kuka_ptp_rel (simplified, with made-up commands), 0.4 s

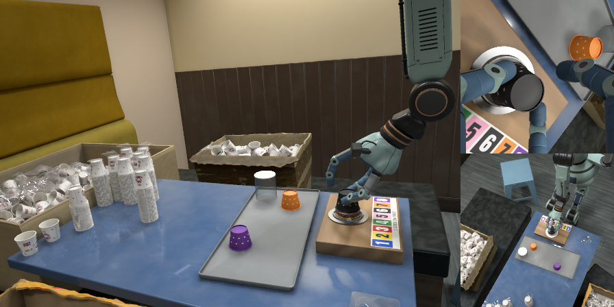R joints -15 46 131 13 -44 58, 447 98 93, 62 3 -78, 43 -85 31, 44, tips 0 -31 147, 25 14 146, -27 16 146. Torso joints 259. Camera 284 823 419, 50 -81 -29, -86 -49 -10

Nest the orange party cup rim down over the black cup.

PTP_REL {A1 0.60, A2 -3.04, A3 0.50, A4 -0.02, A5 2.49, A6 -0.78}
GRIP(68.9)
SET_thumb({thumb_x 0.0, thumb_y -9.7, thumb_z 0.0})
SET_index({index_x 10.3, index_y 6.2, index_z 0.0})
SET_middle({middle_x -7.2, middle_y 5.0, middle_z 0.1})
